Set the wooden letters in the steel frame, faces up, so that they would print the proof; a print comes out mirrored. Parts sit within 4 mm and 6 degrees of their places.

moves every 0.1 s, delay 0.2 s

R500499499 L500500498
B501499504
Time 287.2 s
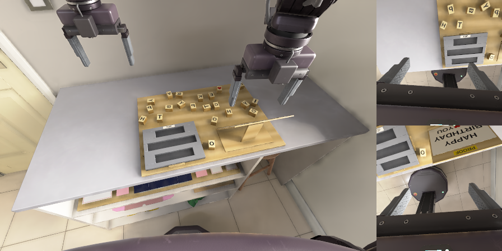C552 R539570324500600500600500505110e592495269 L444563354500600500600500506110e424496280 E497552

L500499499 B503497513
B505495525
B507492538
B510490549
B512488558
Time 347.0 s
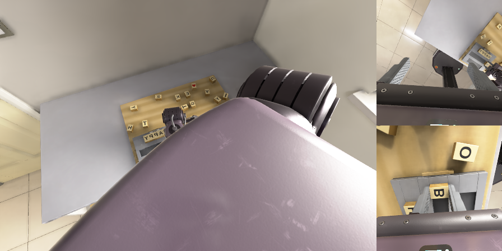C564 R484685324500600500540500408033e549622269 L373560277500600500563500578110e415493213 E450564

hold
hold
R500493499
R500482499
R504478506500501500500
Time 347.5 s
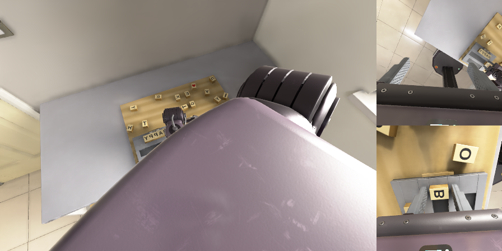C564 R485685324500600500540500408046e549622269 L373560277500600500563500578110e415493213 E450564

R509483518500504500500
R516489531500508500500
R523493543500512500500
R529496547499514500500
R532498544500514500500
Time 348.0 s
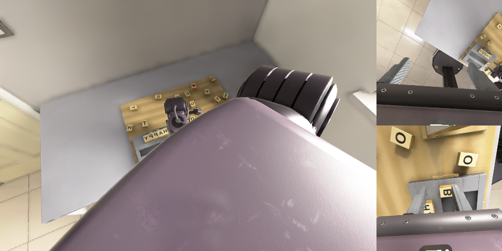C564 R488677332500600500534500406046e552622276 L373560277500600500563500578110e414493213 E450564

R537499542500514500500
R542500542500515500500
R547500541501516500500
R550501539501516499500
R552501538500516499500
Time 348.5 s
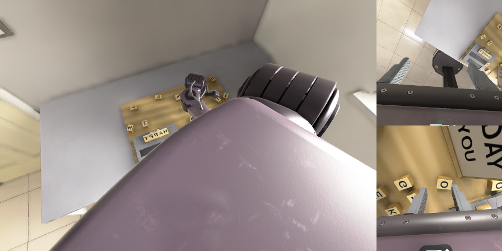C564 R507676357499600499507499400046e542625280 L373560277500600500563500578110e415493213 E450564

R553501538501515499500
R553501536501514500500
R551501534501512500500
R543502529501510499500
R532504521500507499500
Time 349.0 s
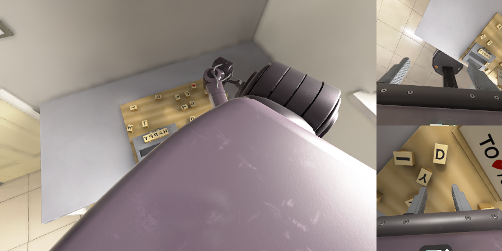C564 R535677379499600499478499403046e535624294 L373560277500600500563500578110e415493212 E450564

R520504512500504499500
R508501504
hold
R500498499
hold
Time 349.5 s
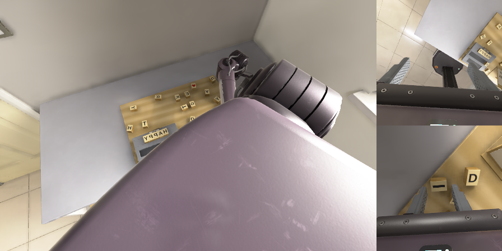C564 R549679389499600499466499406046e534622305 L373560277500600500563500578110e414493212 E450564

R500503499
R500509500501501500500
R500513499
R500513499500500500500
R500511499
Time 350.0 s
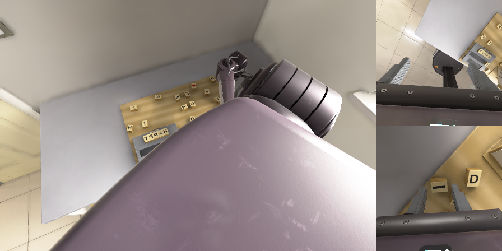C564 R549681389500600500466500406046e532622305 L373560277500600500563500578110e414493212 E450564

R501507498
R500503498
hold
hold
hold
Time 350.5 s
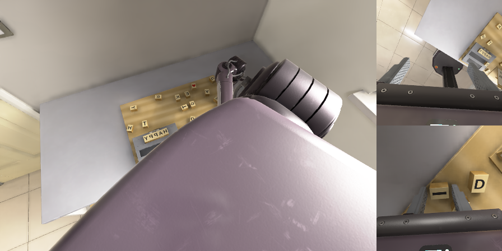C564 R550687389500600500466499406046e530622306 L373560277500600500563500578110e414493212 E450564

hold
hold
R500498498
hold
hold
hold
R500499499500500500474
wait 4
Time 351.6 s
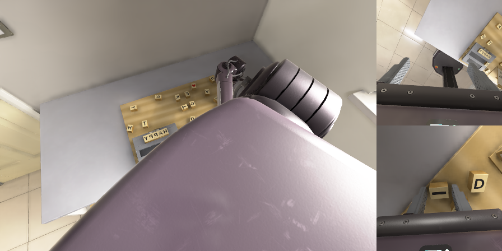C564 R549687389500600499466499406046e530622306 L373560277500600500563500578110e414493212 E450564

hold
R500491499
R500478499
R496473494500499500500
R487478487501497500500
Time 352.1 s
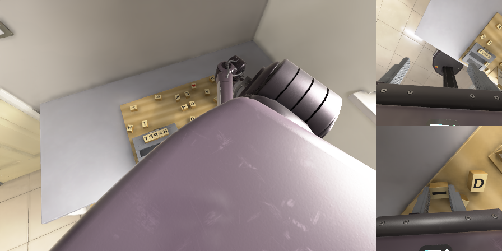C564 R549685389500600500466500406033e530622305 L373560277500600500563500578110e414493212 E450564

R476486479501494500500
R464493471501491500500
R457497467501489500500
R453499465502487500500
R452499464502486500500
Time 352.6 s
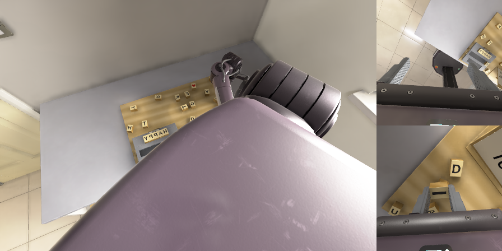C564 R539676381500600501474501403033e536624295 L373560277500600500563500578110e414493212 E450564

R452499463502485500500
R453499463502485500500e509498473
R453499462503485500500e511497477
R457499463503485501500
R463499465502487501500
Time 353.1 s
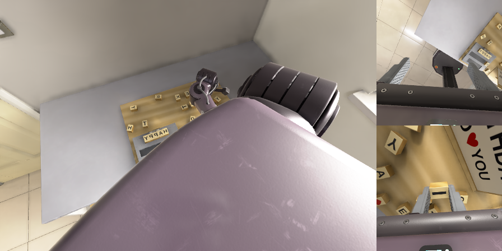C564 R513675361500600505501505400033e541625278 L373560277500600499563500578110e415493213 E450564

R465500464501488501500
R465500460501488501500
R465500456502489501500
R467501455502489501500
R473502460501491501500
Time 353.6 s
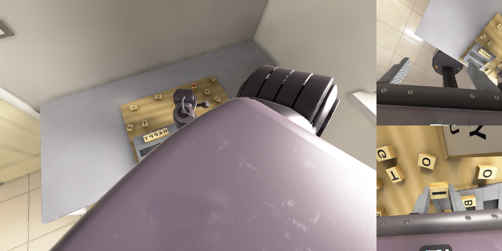C564 R491676340497600509526510404033e550622273 L373560277500600500563500578110e415493213 E450564

R481504469500494500500
R488503481500497500500
R495501492
R500500498500499501500
hold
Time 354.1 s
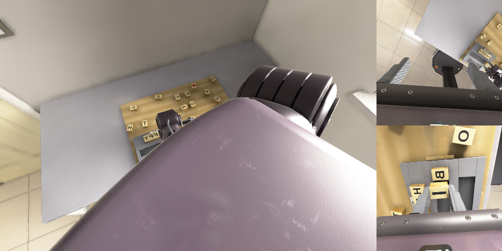C564 R478677322496599511539512409033e557621280 L373560277500600500563500578110e415493213 E450564

R501499499500500500500
hold
hold
hold
hold
